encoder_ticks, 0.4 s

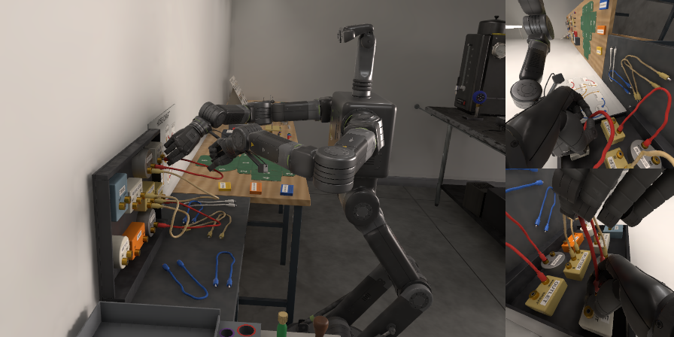R joints 84 -1 -79 64 58 -44 -35, 621 170 1086, 72 1 -69, -1 100 0, 0, tips 17 42 105, 19 50 108, 7 45 62, -10 43 56, -22 42 51. L joints 78 69 -77 119 92 -35 -69, 485 190 1082, 76 -10 -65, 13 99 0, 0, tips 18 -36 107, 19 -53 109, 7 -43 74, -10 -40 66, -21 -39 60. Torso joints 347. Base. Camera 317 1560 1513, 2 -96 -29, -100 -3 4
3006,2039,1154,2778,2712,1551,1649,0,17,42,105,19,50,108,7,45,62,-10,43,56,-22,42,51,2937,2836,1174,3397,3095,1653,1262,0,18,-36,107,19,-53,109,7,-43,74,-10,-40,66,-21,-39,60,347,0,0,2048

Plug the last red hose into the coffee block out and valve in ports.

3006,2039,1154,2776,2714,1551,1647,0,21,60,93,24,33,94,7,45,62,-10,43,56,-21,41,51,2937,2832,1175,3391,3095,1653,1261,0,20,-54,97,23,-37,98,7,-43,69,-10,-40,61,-20,-39,56,347,0,0,2048
